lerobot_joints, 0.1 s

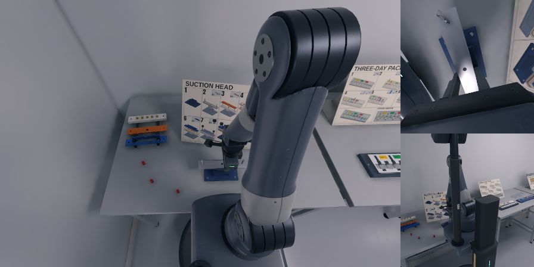R joints -7 30 129 1 21 -84, 306 31 69, 0 0 -100, 100 -1 0, 36. Torso joints 590. Base. Head -2 56. Camera 12 151 744, 56 -2 -83, -3 -100 0
{"j1.pos": -6.7, "j2.pos": 29.7, "j3.pos": 129.2, "j4.pos": 0.8, "j5.pos": 20.9, "j6.pos": -83.7, "grip.pos": 32, "t1.pos": 590.1, "forward.pos": 0.0, "left.pos": 0.0, "turn_left.pos": 0.0, "pan.pos": -1.9, "tilt.pos": 56.0}

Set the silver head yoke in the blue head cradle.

{"j1.pos": -6.7, "j2.pos": 31.6, "j3.pos": 129.3, "j4.pos": 0.8, "j5.pos": 19.0, "j6.pos": -83.7, "grip.pos": 0, "t1.pos": 590.2, "forward.pos": 0.0, "left.pos": 0.1, "turn_left.pos": 0.0, "pan.pos": -1.9, "tilt.pos": 56.0}
